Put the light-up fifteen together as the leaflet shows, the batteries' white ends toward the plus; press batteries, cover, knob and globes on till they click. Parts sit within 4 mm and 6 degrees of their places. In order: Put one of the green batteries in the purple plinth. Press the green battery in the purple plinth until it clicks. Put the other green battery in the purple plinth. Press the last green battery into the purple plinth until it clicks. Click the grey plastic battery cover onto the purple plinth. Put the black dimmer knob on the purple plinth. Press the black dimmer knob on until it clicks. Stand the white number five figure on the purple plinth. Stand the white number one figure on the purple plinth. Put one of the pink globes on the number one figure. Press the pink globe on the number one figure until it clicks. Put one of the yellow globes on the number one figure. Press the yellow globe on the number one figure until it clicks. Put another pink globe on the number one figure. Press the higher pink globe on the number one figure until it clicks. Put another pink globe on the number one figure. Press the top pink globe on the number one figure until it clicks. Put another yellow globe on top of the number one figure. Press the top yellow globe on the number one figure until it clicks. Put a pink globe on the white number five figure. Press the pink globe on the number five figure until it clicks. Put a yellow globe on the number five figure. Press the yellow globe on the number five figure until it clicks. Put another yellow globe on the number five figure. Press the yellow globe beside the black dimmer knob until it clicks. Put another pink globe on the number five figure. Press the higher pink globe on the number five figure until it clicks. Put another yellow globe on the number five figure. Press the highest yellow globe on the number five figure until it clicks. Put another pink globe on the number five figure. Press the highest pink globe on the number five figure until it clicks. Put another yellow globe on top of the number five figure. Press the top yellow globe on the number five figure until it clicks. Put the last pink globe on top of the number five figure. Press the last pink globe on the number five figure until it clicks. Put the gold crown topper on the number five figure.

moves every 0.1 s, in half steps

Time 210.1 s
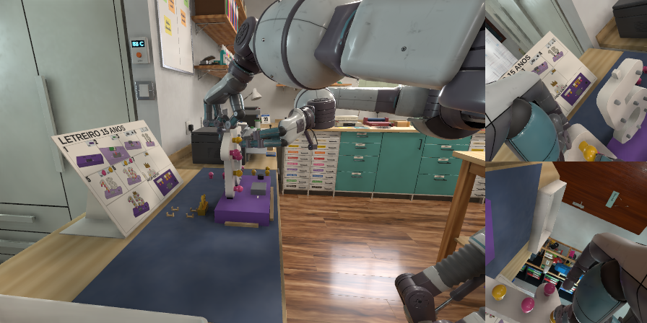C515 R502527412403520513486500401015t521533653i523582655m509554593e587498540 L487525418499600499584501446000t530445600i525434655m508445593e560491302

R476502503
R476502503 Li501508498
R478504503t501503500 Li501509498
R482504505 Li502511497
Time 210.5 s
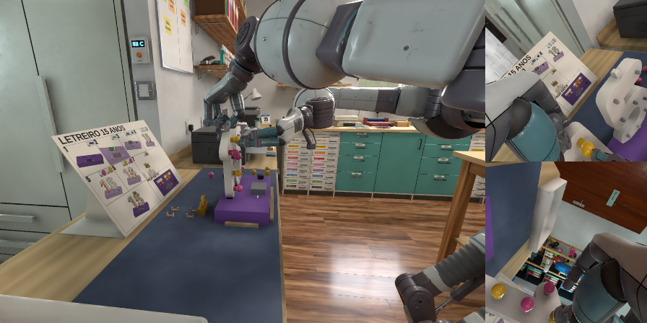C515 R501527412403520514486500401016t521532653i523582655m509554593e587498539 L487525418499600499584501446000t530445600i524430656m508445593e560491302

R498504502t501504500 Li502513496
R514504500e507496507 Li502514496
R526506496t501504499 Li502513496
R532504496 Li502512496
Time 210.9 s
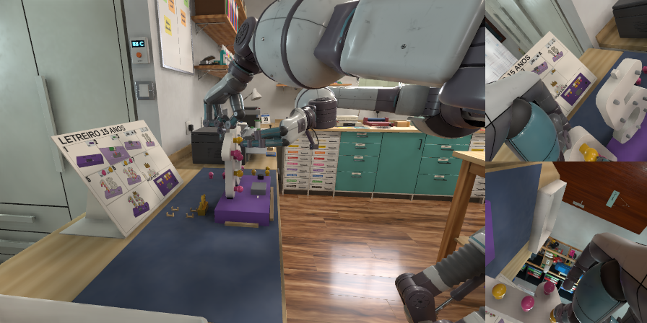C515 R504527412403520514486500401012t522535653i523582655m509554593e587498540 L487525418499600500584501446000t530445600i526441654m508445593e560490302

R522504497
R508498499t500498500 Li501504499
hold
hold
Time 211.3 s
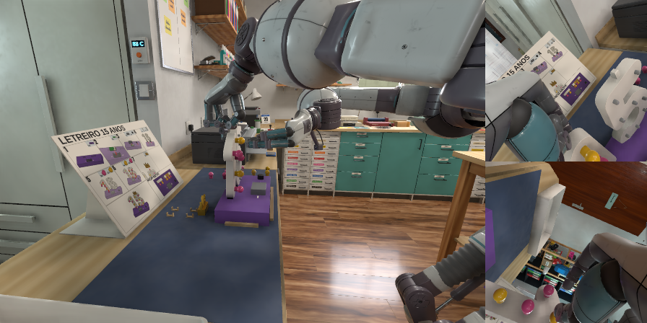C515 R507528412403520513487500401012t522536653i523582655m509554593e588499541 L487526418499600499584500446000t530446600i526442653m508445593e560490302

R515504522497502496500t500497501i500501500 L494500501i500503499
R529510548494504489500 L488500504
R541518579489508479500e562496566 L484500514i500501500
R547524600484510472500e581492575 L484498527i500499500
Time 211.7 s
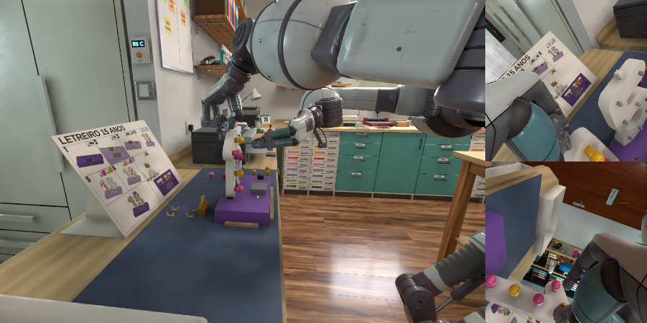C515 R511530418404526514485498401015t522533654i523583655m509554593e595499549 L486526419499600500584500446000t530446600i526442653m508445593e559490304

R542528611476514461500e596486581 L493500537i500499500
R530528615471518454500 L502498546i500499500
R516530615468520446500 L507498550i500499501
R502536615467522438500 L507504548
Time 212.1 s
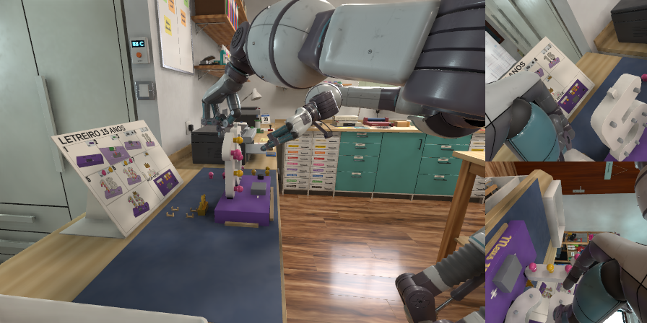C515 R520537442418555517472487405016t522533654i523583655m509554593e616497565 L484525427499600500584500446000t530446600i526441653m508445593e556490311

R485534609467522440500e570466537 L504502546e491502521
R476534598468520444500 L504502542e487490534
R464532590468520446500 L505500538i500501500
R453530585468520448500e505520507 L507496537
